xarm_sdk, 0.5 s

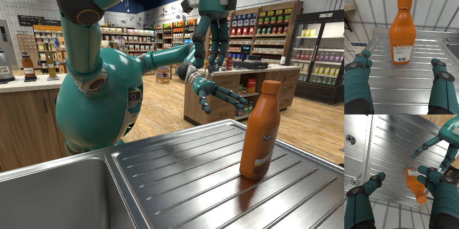R 502 -349 296, -1 2 -100, 35 94 1, 70, tips 0 -44 145, 12 43 147, -12 43 147. L 558 -235 152, 66 -67 -33, -71 -71 0, 126, tips 0 75 146, 12 -74 147, -12 -74 147. Camera 531 -817 329, -22 91 -35, 97 25 2
right.set_servo_cartesian([501.5, -349.2, 295.9, 179.2, -0.9, 159.3])
right.set_gripper_position(469)
right.move_thumb(0.0, -44.1, 145.4)
right.move_index(11.5, 42.5, 146.5)
right.move_middle(-11.5, 42.6, 146.6)
left.set_servo_cartesian([557.8, -234.9, 151.8, 179.3, -70.4, -44.4])
left.set_gripper_position(850)
left.move_thumb(0.0, 75.0, 145.6)
left.move_index(11.5, -73.9, 146.9)
left.move_middle(-11.5, -74.1, 146.9)

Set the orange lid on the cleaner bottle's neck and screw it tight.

finish()
